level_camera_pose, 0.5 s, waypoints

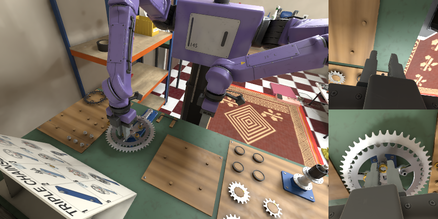R -122 474 394, -1 100 0, -91 -1 42, 17. L 193 420 425, 0 100 0, 42 0 91, 24. Base. Camera 546, 5 65 75, 100 -8 0
R469618348499600500409499542017 L548605356500600500542500591024 B500500500

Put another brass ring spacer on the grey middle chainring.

R470620348500600500409500542000 L548605357500600500542500591024
